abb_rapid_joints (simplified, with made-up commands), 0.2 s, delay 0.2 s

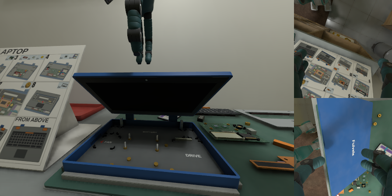R joints 137 58 -81 112 118 -90 103, 402 -67 221, 0 0 -100, 94 -35 0, 65, tips 0 -42 142, 12 41 144, -12 41 144. L joints 77 99 -17 119 117 -112 -39, 365 343 242, 0 0 -100, 1 100 0, 126, tips 0 75 145, 12 -74 147, -12 -74 147. Torso joints 403. Base. Camera 188 -24 167, 95 -25 -18, -25 -97 0
T_ROB_R: MoveAbsJ [136.5,58.4,-81.2,111.6,118.5,-89.9,103.0], v10, fine, tool0;
T_ROB_R: g_MoveTo 65.3;
T_ROB_R: Set_thumb [0.0,-41.6,141.9];
T_ROB_R: Set_index [11.5,40.8,143.8];
T_ROB_R: Set_middle [-11.5,40.8,144.0];
T_ROB_L: MoveAbsJ [76.7,99.1,-17.2,119.0,116.8,-111.9,-39.2], v10, fine, tool0;
T_ROB_L: g_MoveTo 126.1;
T_ROB_L: Set_thumb [0.0,75.1,145.5];
T_ROB_L: Set_index [11.5,-74.0,146.6];
T_ROB_L: Set_middle [-11.5,-74.0,146.6];
Set_torso [403.0];
Set_base [0.0,0.0,0.0];

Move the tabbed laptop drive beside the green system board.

T_ROB_R: MoveAbsJ [134.2,51.9,-84.1,88.7,114.3,-93.9,86.4], v500, fine, tool0;
T_ROB_R: g_MoveTo 71.7;
T_ROB_R: Set_thumb [0.0,-45.0,145.2];
T_ROB_R: Set_index [11.5,44.1,146.6];
T_ROB_R: Set_middle [-11.5,44.1,146.8];
T_ROB_L: MoveAbsJ [76.8,99.1,-17.2,119.0,116.9,-112.1,-39.2], v10, fine, tool0;
Set_base [-0.1,-0.3,0.0];
